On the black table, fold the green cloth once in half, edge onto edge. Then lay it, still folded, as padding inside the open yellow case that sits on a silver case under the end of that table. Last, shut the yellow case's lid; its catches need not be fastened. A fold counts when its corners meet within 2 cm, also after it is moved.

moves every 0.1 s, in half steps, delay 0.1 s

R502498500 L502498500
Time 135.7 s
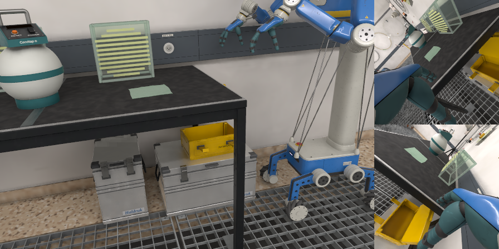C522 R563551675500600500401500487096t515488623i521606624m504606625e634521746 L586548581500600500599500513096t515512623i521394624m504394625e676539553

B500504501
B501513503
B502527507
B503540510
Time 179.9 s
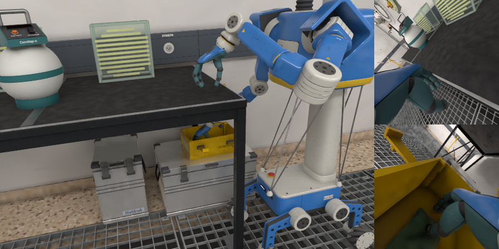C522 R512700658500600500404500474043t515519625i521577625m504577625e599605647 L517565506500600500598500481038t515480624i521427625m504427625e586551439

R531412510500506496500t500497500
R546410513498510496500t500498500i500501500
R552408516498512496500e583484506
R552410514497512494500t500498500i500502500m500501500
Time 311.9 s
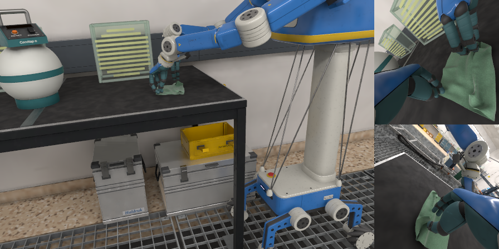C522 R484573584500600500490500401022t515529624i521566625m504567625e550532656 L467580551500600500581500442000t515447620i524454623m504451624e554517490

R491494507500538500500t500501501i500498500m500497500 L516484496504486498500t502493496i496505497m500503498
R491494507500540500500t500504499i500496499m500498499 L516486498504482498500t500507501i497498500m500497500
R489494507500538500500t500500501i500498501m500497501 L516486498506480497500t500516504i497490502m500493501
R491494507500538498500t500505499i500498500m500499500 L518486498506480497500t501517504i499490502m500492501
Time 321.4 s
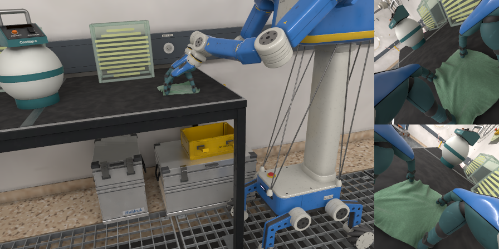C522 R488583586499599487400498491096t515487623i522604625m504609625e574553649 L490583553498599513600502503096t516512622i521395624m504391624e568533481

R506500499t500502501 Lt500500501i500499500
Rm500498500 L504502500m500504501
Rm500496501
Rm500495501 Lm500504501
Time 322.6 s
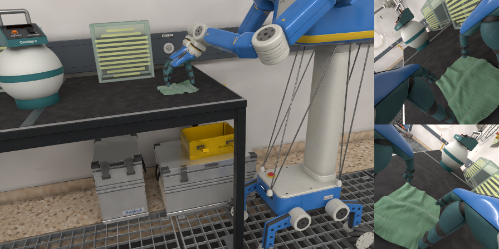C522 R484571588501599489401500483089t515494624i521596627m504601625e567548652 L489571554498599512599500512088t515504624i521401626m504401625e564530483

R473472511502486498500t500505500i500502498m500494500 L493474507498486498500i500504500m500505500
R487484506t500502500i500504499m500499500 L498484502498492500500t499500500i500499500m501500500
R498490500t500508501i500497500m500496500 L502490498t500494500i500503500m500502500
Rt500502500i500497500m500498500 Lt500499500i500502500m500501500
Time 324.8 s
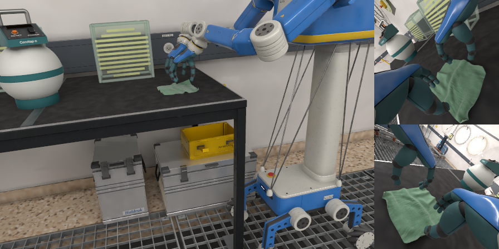C522 R487571586505600493423499436041t515518625i521574625m504574625e563541659 L495572560502600509597500476048t515484624i521421626m504420625e564527479

R521506489500464500500t500510500m500495500 L521506510500534502500t500490500i500512500m500512500
R519506490498468502500t500511500i500494500m500495500 L519506508498530500500t500490500i500513500m500512500
R517510492500474502500t500505500i500495500m500495500 L515510506500522500500t500490500i500506500m500511500
R513516494500480500500t500505500i500495500m500495500 L512516503500516500500t500491500i500506500m500505500
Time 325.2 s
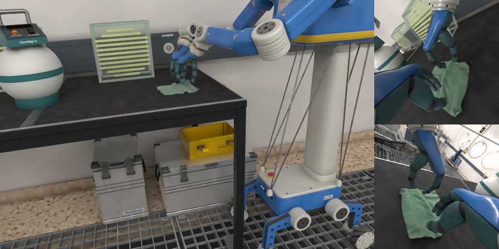C522 R491574585505600494440498420021t515530625i521565626m504566626e563539661 L498574562503600508590501456023t515473625i521435626m504435626e564526476

R508522497500488500500t500504500i500494500m500494500 L508524499t500496500i500506500m500506500
R506528497t500505498i500497499m500498499 L504528500500504500500t500496500i500506500m500504500
R504530500t501513496i500492497m500496498 L504528500t500496499i500503499m500502499
R502526500t500504499i500497499m500498499 L504522500t501488496i500508497m500504498
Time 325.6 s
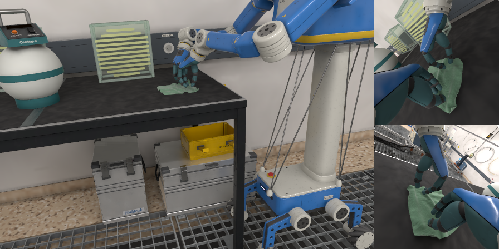C522 R491580585506600494444498417008t516536623i521559624m504561625e564540660 L499580562503600508588501452011t516466624i521441626m504441625e566528477

R502514500t501510497i500493498m500496499 L504512500t500497499i500503499m500502499
Rt501515494i499489496m500494498 L502504498t500493498i500506498m500503499
Rt502518492i499488495m500494497 Lt501490497i500508498m500504499
Rt499493503i500505502m500503502 Lt501488496i500508497m500504499
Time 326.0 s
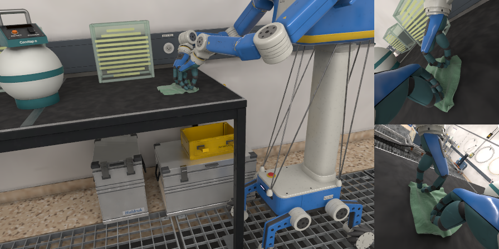C522 R491582585506600494444498417000t515545621i520554623m504555622e564541660 L499582562503600508588501452000t516458622i521447623m504444624e566529477

Rt500492503i501504502m500504503 Lt499507502i500494502m500498501
Ri501505502 Lm500496502
Rt500494502i501502501
Rt500497501 L502496498
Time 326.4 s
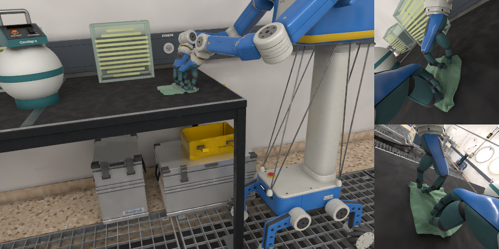C522 R491582585506600494444498417006t515537624i521559625m504559625e564541660 L499582562503600508588501452007t515464624i521442625m504442625e566529477

hold
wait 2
R502500500 L504498500
R502504500 L504502500
R504508498 L502508500
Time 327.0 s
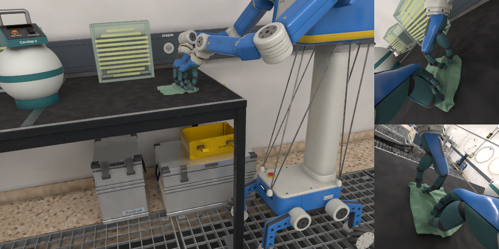C522 R491582585506600494444498417008t515536624i521559625m504559625e564541660 L499582562503600508588501453008t515465624i521442625m504442625e566529477

R504508498 L502510500
R504506498 L502508500
R504506500 L504506498
hold
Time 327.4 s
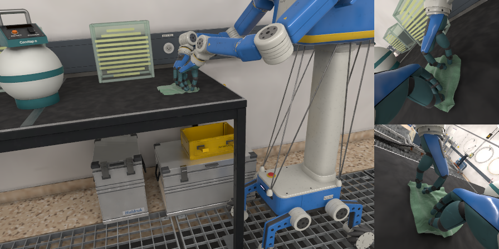C522 R492583585505600494444498417007t515536624i521559625m504558625e564541660 L499583562503600508588501452007t515465624i521442625m504443625e567530478

Rt500499500 Lm500498501
Lt501500501
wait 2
Rt501499501 Lt501501501m500498502
Rt501496501i500502500m500504501 Lt501504501i500498500m500495502
R504504503t501495501m499505502 L504504498
R505504505t501491500i500504500m499508501 L505504495t501507500i500497500m500492501
R505504505m500508501 L507504495t500507500
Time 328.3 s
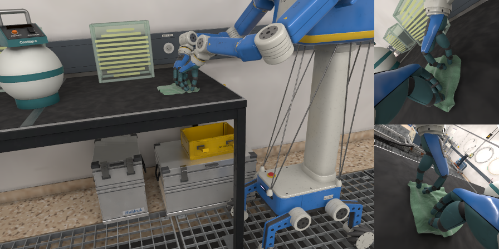C522 R492583585505600494444498417011t515534624i521560625m504560625e565541660 L499583562503600508588501452010t515465625i521440625m504441625e567530477

R505504505t500490500i500505500m500510501 Lt500509500i500496500m499491501
R507502505t500490501m500509502 L505502495t500509500i500497500m499492501
R507502505t500489501i500505500m500511502 L507502495t500510500i500496500m499490501
R505502505t500490501m500510501 L507502495t500509500
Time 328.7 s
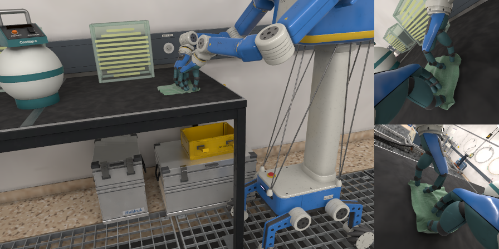C522 R492583586505600494444498417024t516527624i521565625m504566625e566541661 L500583561503600508588501452021t516471624i521436625m504435625e567530476

R505504505t500489500i500505500m500511501 L505504495t500509500i500496500m500491501
R505504505m500509501 L505504495
R505502505t499489500i500505500m500509501 L505504495t500508500i500496500m500492501
R505502507 L507502495t500507501m500493502
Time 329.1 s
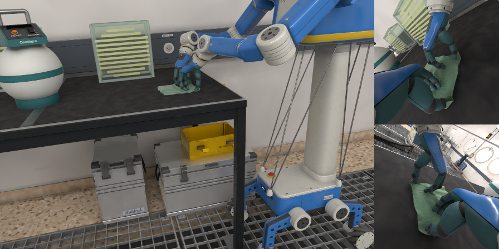C522 R493583587505600494444498417038t516519624i522571625m504574625e566541662 L501583561503600508588501452032t516478623i521432625m504429625e568530476

R507504505t499491500i500504500m500509500 L507504495t500507501i500497500m500492502
R507504505t500494500 L505504495t500503501i500501500m500495501
R505504505t500492500i500504500m500508500 L505504495t500503501i500501500m500495501
R505502507t500493500 L507504495t499500500i500499500m500499500
